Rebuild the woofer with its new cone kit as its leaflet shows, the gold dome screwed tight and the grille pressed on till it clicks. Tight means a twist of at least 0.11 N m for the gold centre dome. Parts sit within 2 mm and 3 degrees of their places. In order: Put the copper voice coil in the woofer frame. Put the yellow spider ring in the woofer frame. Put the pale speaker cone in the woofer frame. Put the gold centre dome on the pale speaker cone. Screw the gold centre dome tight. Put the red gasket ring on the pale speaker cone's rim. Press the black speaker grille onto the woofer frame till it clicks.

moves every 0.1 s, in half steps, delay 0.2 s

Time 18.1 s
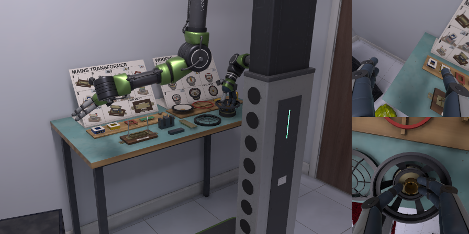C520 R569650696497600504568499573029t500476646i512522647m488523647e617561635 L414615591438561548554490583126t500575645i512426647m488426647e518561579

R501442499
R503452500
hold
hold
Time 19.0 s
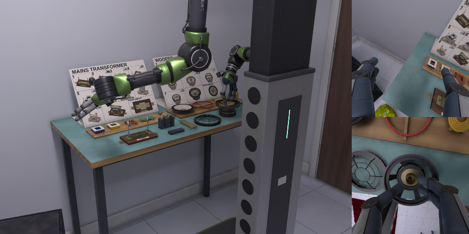C520 R569640696497600504568499573030t500476646i512523647m488523647e618560631 L414615591438561548554490583126t500575645i512426647m488426647e518561579

R503478571522518515500t500483500i500517500m500517500
R503486595526522519500i500512499
R504494612529526521500
R506498619532526521500
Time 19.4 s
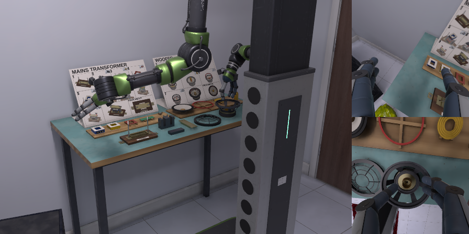C520 R569637702493599511572497569055t500463646i512535647m488535647e618560631 L414615591438561548554490583126t500575645i512426647m488426647e518561579

R506500619534526522500i500501500
R505504613532526521500
R505506602529524518500
R504506582523520516500
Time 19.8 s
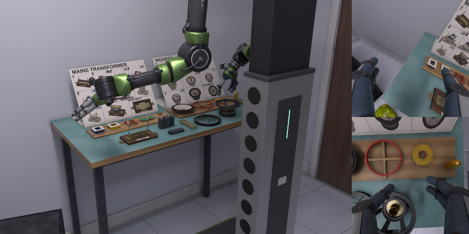C520 R570636724484594531583496556066t500458646i512541646m488541647e615561636 L414615591438561548554490583126t500575645i512426647m488426647e518561579

R504506552516512509500
R501508523
hold
R501504499501500501500
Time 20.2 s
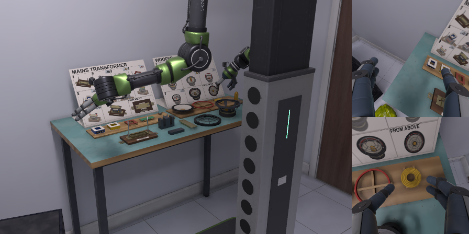C520 R570638740480586546589497545066t500458646i512541647m488541647e614561642 L414615591438561548554490583126t500575645i512426647m488426647e518561579

R501502499
R501502499
hold
R501500499
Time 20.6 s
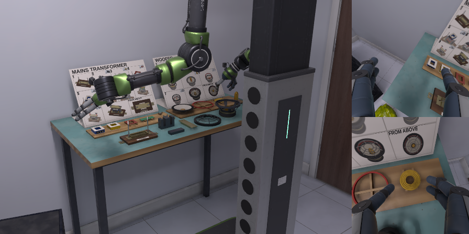C520 R570639741479585548590497544066t500458646i512541647m488541647e614561642 L414615591438561548554490583126t500575645i512426647m488426647e518561579

hold
hold
R500504503494500497500
R498508509486500495500
R494514516475500488500
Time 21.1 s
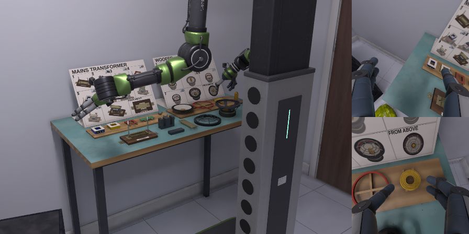C520 R570639741479585548590497544066t500458646i512541647m488541647e614561643 L414615591438561548554490583126t500575645i512426647m488426647e518561579

R491520522467500486500
R490526523464500483500
R491528522461500483500
R492530517461500483500
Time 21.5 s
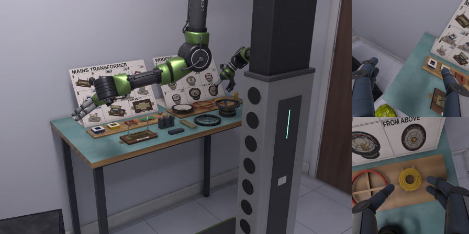C520 R569642743485593534589498545066t500458646i512541647m488541647e612560652 L414615591438561548554490583126t500575645i512426647m488426647e518561579

R495528514462500482500
R496528510465500485500
R497524506471500487500
R499526501483500492500
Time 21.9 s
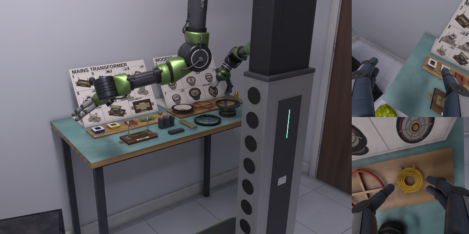C520 R568648746496599511589499545066t500458646i512541647m488541647e606555671 L414615591438561548554490583126t500575645i512426647m488426647e518561579

R501528499
R503522497
hold
hold
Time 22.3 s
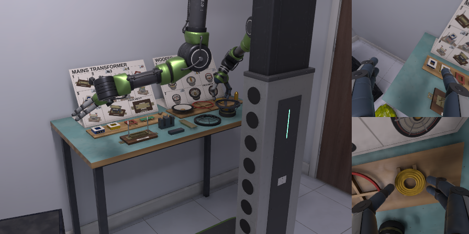C520 R567654747500600500589500545066t500458646i512541647m488541647e602547686 L414615591438561548554490583126t500575645i512426647m488426647e518561579

hold
hold
Rt500508500i500492500m500492500
Rt500512500i500488500m500488500
Rt500512500i500488500m500488500
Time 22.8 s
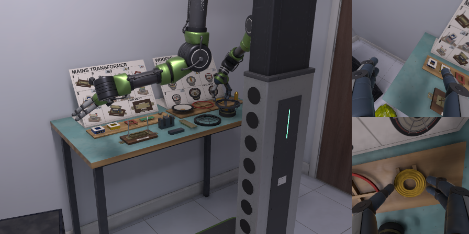C520 R567654747500600500589500545066t500458646i512541647m488541647e601546688 L414614591438561548554490583126t500575645i512426647m488426647e518561579

Rt500502499i500499500m500498499
Rt500503499i500498499m500498499
hold
hold
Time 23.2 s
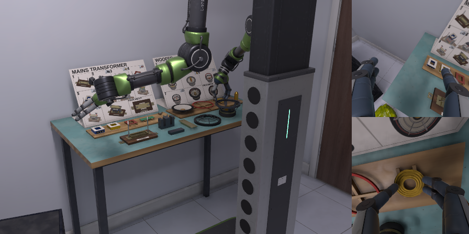C520 R567654747500600500589500545050t500466646i512533647m488533647e601546688 L414615591438561548554490583126t500575645i512426647m488426647e518561579

hold
R501480496
R502460489
R504440466
R506432437
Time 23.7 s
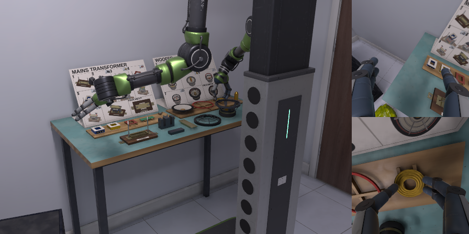C520 R567653746500600500589500545050t500466645i512533646m488533646e602546687 L414615591438561548554490583126t500575645i512426647m488426647e518561579

R508438408
R507450388
R508466378
R508478375
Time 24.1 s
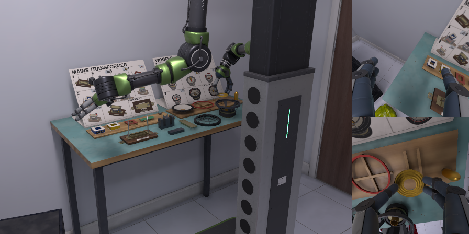C520 R568641735500600501589500545049t500467645i512533646m488533646e606556668 L414614591438561548554490583126t500575645i512426647m488426647e518561579

R508488372
R508494372
R509498383
R508500402
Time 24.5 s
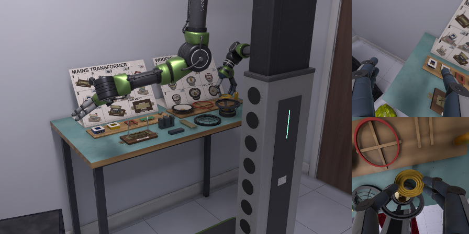C520 R569638713500600501589500545049t500467645i512533646m488533646e613561644 L414615591438561548554490583126t500575645i512426647m488426647e518561579

R506504437
R504508469
R502510491
R501508499
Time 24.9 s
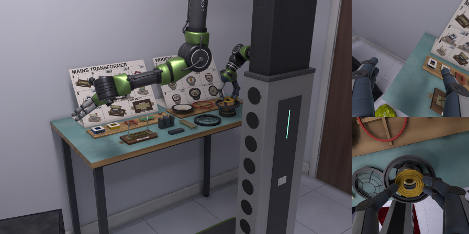C520 R570638697500600501589500545049t500467645i512533646m488533646e619560629 L414615591438561548554490583126t500575645i512426647m488426647e518561579

hold
hold
R501500499
hold
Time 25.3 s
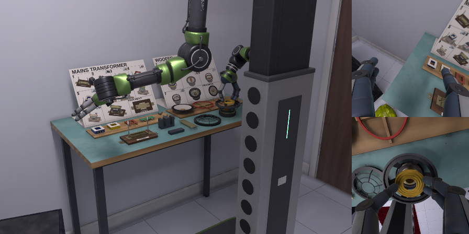C520 R570639696500600500589500545049t500467645i512533646m488533646e619560628 L414615591438561548554490583126t500575645i512426647m488426647e518561579

hold
R501514501500500497500
R500528503
R499538501500500494500
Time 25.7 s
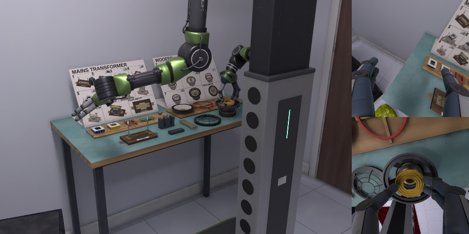C520 R570639696500600500589500545049t500467645i512533646m488533646e619560628 L414615591438561548554490583126t500575645i512426647m488426647e518561579

R500538500
R500530500501500496500
R501522499
R501512499
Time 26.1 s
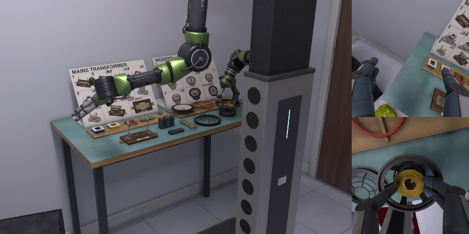C520 R570646697503600500589497545049t500467645i512533646m488533646e618560631 L414615591438561548554490583126t500575645i512426647m488426647e518561579

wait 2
Ri500498500
Rt500501500i500499500m500498500
Rt500499500i500501500m500501500
Rt500498500i500502500m500502500
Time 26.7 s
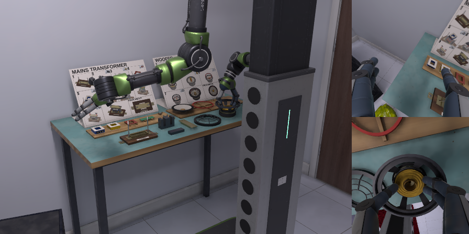C520 R569648697504600501589496545049t500467645i512533646m488533646e618560632 L414615591438561548554490583126t500575645i512426647m488426647e518561579

Rt500497500
Rt500498500i500503500
R503498500
R503482500
R503464500i500503501
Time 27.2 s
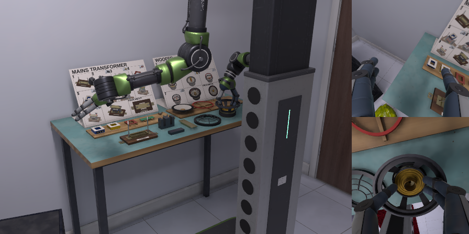C520 R569648697504600501589496545053t500464645i512533646m488535646e618560632 L414615591438561548554490583126t500575645i512426647m488426647e518561579

R501452499i500501500
R503454497
R501468499i500499500
hold
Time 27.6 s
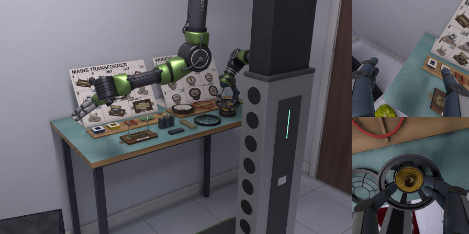C520 R570643697504600501589496545054t500464645i512536647m488535646e619560630 L414615591438561548554490583126t500575645i512426647m488426647e518561579

hold
hold
R485492502503494506500t500496500i500504500m500504500
R462484503509490511500t500487500i500512500m500513500
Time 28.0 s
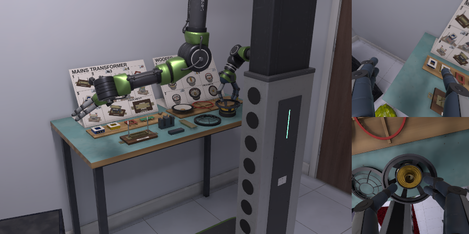C520 R570639697504600501589496545054t500464645i512535647m488535646e619560629 L414615591438561548554490583126t500575645i512426647m488426647e518561579

R432480506516482518500t500479500i500520500m500521500
R411482508521478522500t500480500i500520500m500520500
R396486511522474526500
R390490514524474527500
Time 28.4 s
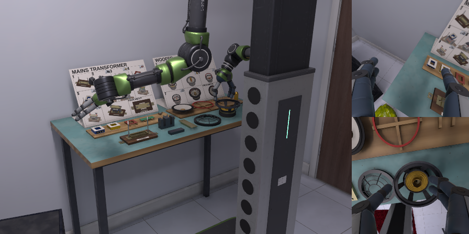C520 R561637698497600507586499551084t500449646i512550647m488550647e620560630 L414615591438561548554490583126t500575645i512426647m488426647e518561579

R389492512524472530500
R389496512524472530500
R389496512525474529500
R392498512524474527500
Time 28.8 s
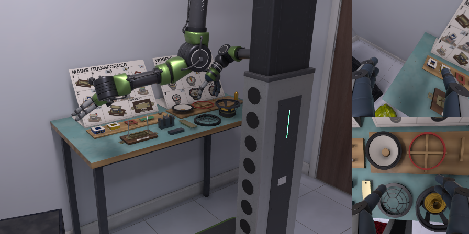C520 R541635701479596520576503565102t500440646i512559647m488559647e618561634 L414615591438561548554490583126t500575645i512426647m488426647e518561579

R404498510521476524500
R421498509518480522500
R451502507
R479506502505494507500
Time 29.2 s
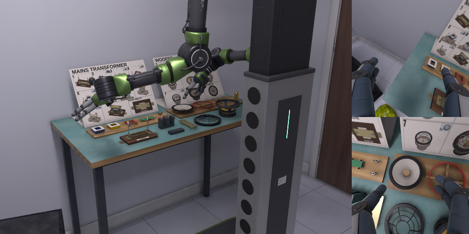C520 R521635703461588528564504577102t500440646i512559647m488559647e613561641 L414615591438561548554490583126t500575645i512426647m488426647e518561579

R497506500
R504504498
R504502498
R503502500
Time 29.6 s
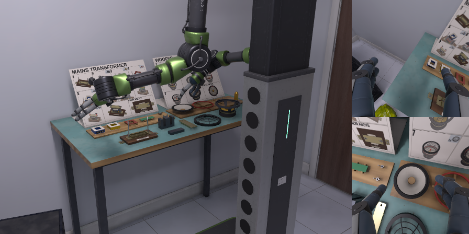C520 R516636704456585529561504579102t500440646i512559647m488559647e610560644 L414615591438561548554490583126t500575645i512426647m488426647e518561579

hold
hold
hold
hold
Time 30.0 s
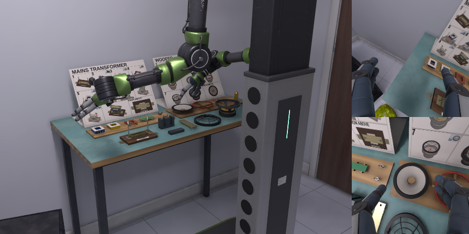C520 R517636704456585529561504579102t500440646i512559647m488559647e610560644 L414615591438561548554490583126t500575645i512426647m488426647e518561579

R499504501497500494500
R493508505492500488500
R485514511485500478500
R481520512480500471500
R479524514477500466500
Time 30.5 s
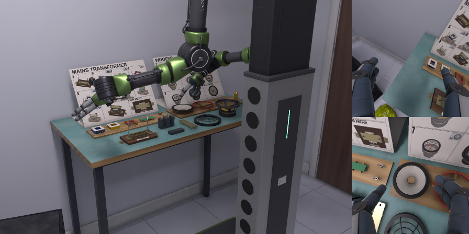C520 R516637704459587528561504579102t500440646i512559647m488559647e608560646 L414614591438561548554490583126t500575645i512426647m488426647e518561579

R481526512477500463500
R484528512477500463500
R486528509478500464500
R492526506480502468500
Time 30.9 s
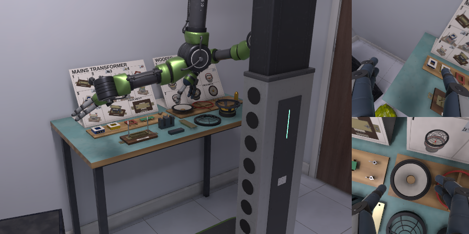C520 R513642707476596515561502579102t500440646i512559647m488559647e596557657 L414615591438561548554490583126t500575645i512426647m488426647e518561579

R496524504483502474500
R500528500488500484500
R501530501
R504522498
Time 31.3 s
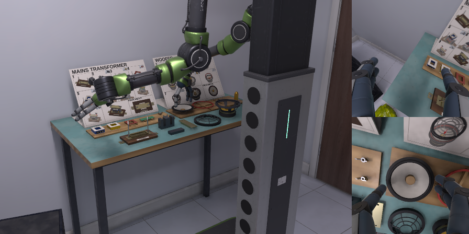C520 R511647708497600503562500578102t500440646i512559647m488559647e580549670 L414615591438561548554490583126t500575645i512426647m488426647e518561579

hold
hold
hold
hold
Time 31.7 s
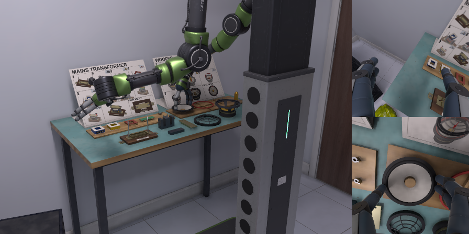C520 R511651708500600500562500579102t500440646i512559647m488559647e573543676 L414615591438561548554490583126t500575645i512426647m488426647e518561579

Rt500504500i500496500m500496500
Rt500512500i500488500m500489500
Rt500503500i500498500m500497500
Rt500507501i500494501m500494501
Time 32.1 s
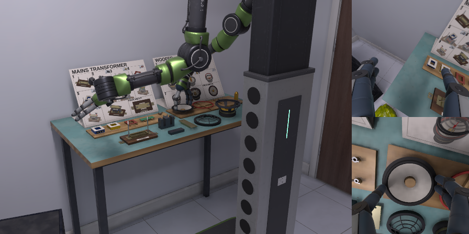C520 R511651708500600500562500579100t500441645i512558647m488558646e573542676 L414615591438561548554490583126t500575645i512426647m488426647e518561579

Rt500510501i500493501m500492501
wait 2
R504484498
R508466497
R527448494
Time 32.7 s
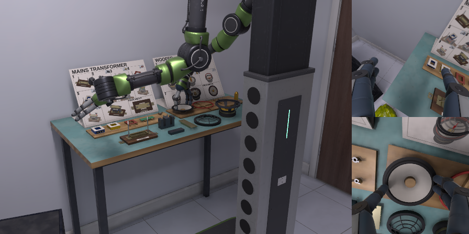C520 R511651708500600500562500579094t500444646i512555647m488555647e573543676 L414615591438561548554490583126t500575645i512426647m488426647e518561579

R556440489
R588444483
R611450479
R624460477
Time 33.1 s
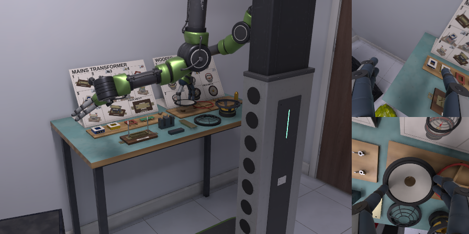C520 R516642707500600500562500579094t500444646i512555647m488555647e583551668 L414615591438561548554490583126t500575645i512426647m488426647e518561579

R628464476
R631470475
R631474475
R631480475
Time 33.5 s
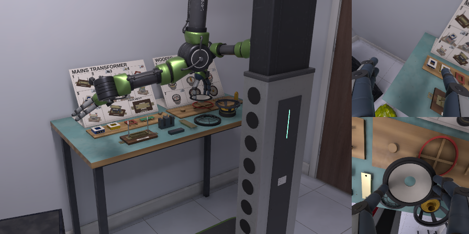C520 R538635703499600500562500579094t500444646i512555647m488555647e601559654 L414615591438561548554490583126t500575645i512426647m488426647e518561579

R628486476
R614498479501500499500
R591510483
R556514489
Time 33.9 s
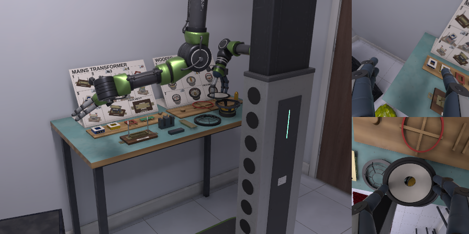C520 R560632698499600500562500579094t500444646i512555647m488555647e614561640 L414615591438561548554490583126t500575645i512426647m488426647e518561579

R527512494
R508508497
R503506500
hold
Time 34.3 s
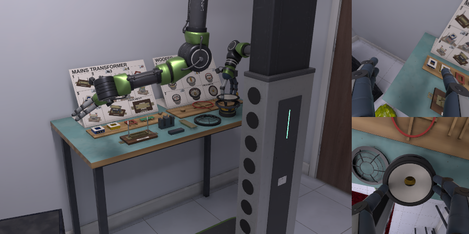C520 R570634696499600501562500579094t500444646i512555647m488555647e617561634 L414614591438561548554490583126t500575645i512426647m488426647e518561579

hold
R501500499
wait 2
R501516499501500501500
R501530499
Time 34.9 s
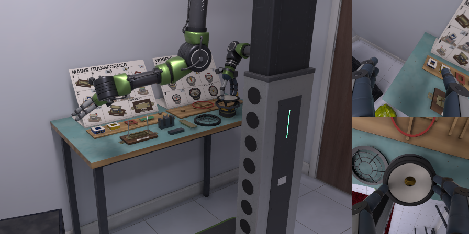C520 R570635697500600501562500579094t500444646i512555647m488555647e617561634 L414615591438561548554490583126t500575645i512426647m488426647e518561579

R501536499501500501500
R503528500501500501500
R503518500
hold
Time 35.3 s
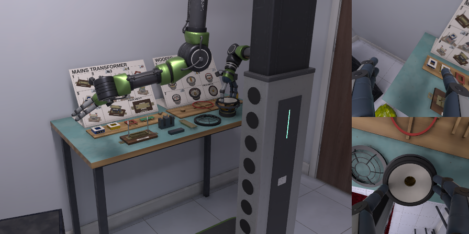C520 R569639696499600501562499579094t500444646i512555647m488555647e617561634 L414615591438561548554490583126t500575645i512426647m488426647e518561579

hold
hold
hold
Rt500508501i500494501m500493501
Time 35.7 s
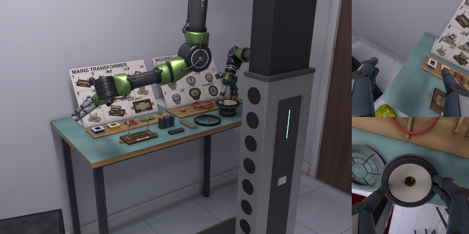C520 R570641697499600502562499579094t500444646i512555647m488555647e617561635 L414615591438561548554490583126t500575645i512426647m488426647e518561579

Rt500503501i500498501m500497501
Rt500498500i500502500m500501500
Rt500497500i500503500m500503500
Rt500496499i500504499
hold
Rt500499500
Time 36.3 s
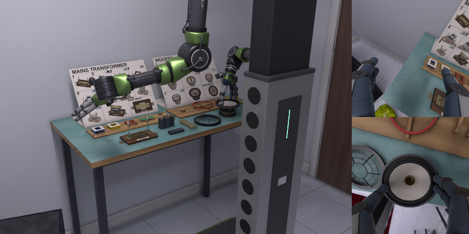C520 R569641697499600502562499579096t500443646i512555647m488556647e617561635 L414615591438561548554490583126t500575645i512426647m488426647e518561579

Ri500501500m500503500
hold
Rm500503499
Rm500504499
hold
Rm500504499
R503498500501502501500t500504500i500496500m500498500
R505488507503506503500t500512500i500488500m500488500
R511478515506512505500t500512500i500488500
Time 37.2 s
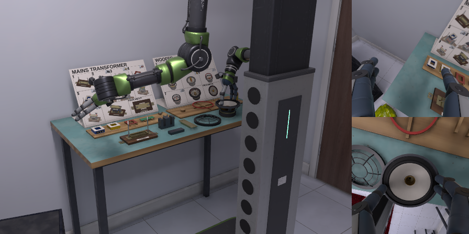C520 R569641697499600502562499579100t500441646i512559647m488558646e617561635 L414615591438561548554490583126t500575645i512426647m488426647e518561579

R520470534510522509500t500512500i500488500m500488500
R528472552516528512500t500512500i500488500m500488500
R534476566519532515500t500512500i500488500m500488500
R536482571520534513500t500512500i500488500m500488500
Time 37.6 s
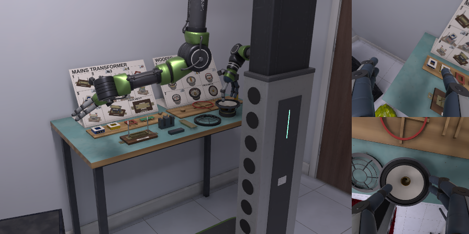C520 R571637701495600507569498572073t500455646i512545647m488545647e617560633 L414615591438561548554490583126t500575645i512426647m488426647e518561579

R537486572520534513500t500512500i500488500m500488500
R539488573520534513500t500503500i500497500m500498500
R539490573520534513500t500513497i500490498m500490498
R537492575520536513500t500502500i500498500m500499500
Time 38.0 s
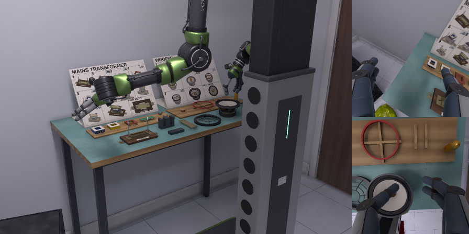C520 R578634714490597520583497556045t500469646i512531647m488531647e617560631 L414615591438561548554490583126t500575645i512426647m488426647e518561579

R536494573520534513500t500512497i500490498m500490498
R536496573520534513500t500498501i500499501m500499501
R537496572520534513500
R537496572519534515500
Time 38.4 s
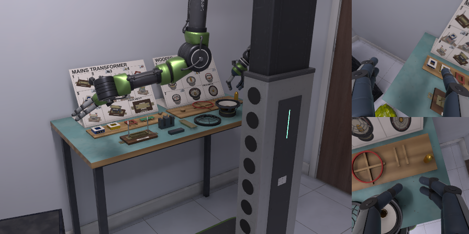C520 R584633728487593534593499537030t500478644i512524646m488525646e615560632 L414615591438561548554490583126t500575645i512426647m488426647e518561579

R533498565516530512500
R526500551513524509500
R516504530509516505500
R508506512506508503500
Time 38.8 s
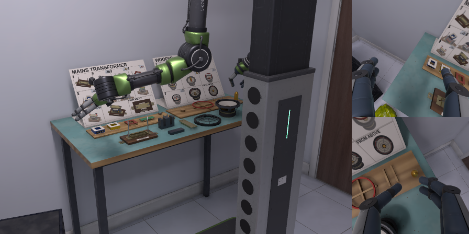C520 R590633741488588546598504518035t500473645i512526647m488526647e615561635 L414615591438561548554490583126t500575645i512426647m488426647e518561579

hold
R501504499
hold
R501502499
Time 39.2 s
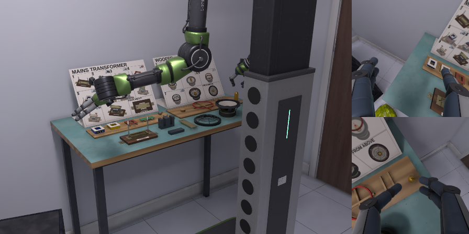C520 R592633744489586550599505513035t500473645i512526647m488526647e615561636 L414615591438561548554490583126t500575645i512426647m488426647e518561579

hold
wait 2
R500502503493500499500
R498504509486500498500
R496508516476498494500
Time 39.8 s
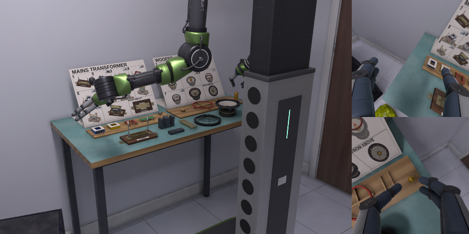C520 R592634744489586550599505513035t500473645i512526647m488526647e615561636 L414615591438561548554490583126t500575645i512426647m488426647e518561579

R497512521467498492500
R495514523461500492500
R495516523460500491500
R497518521460500491500
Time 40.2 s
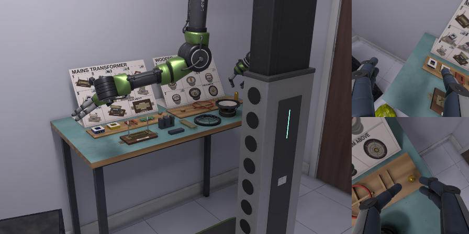C520 R591636746491592538599504513035t500473645i512526647m488526647e615561644 L414615591438561548554490583126t500575645i512426647m488426647e518561579

R497518519460500491500
R499516513464500492500
R499518507471500493500
R500526503481500497500
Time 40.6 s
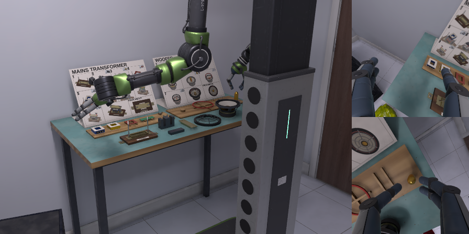C520 R590639749497599514599502512035t500473645i512526647m488526647e614558662 L414614591438561548554490583126t500575645i512426647m488426647e518561579

R500534500491500498500
R501536499
R501534499
R501522499
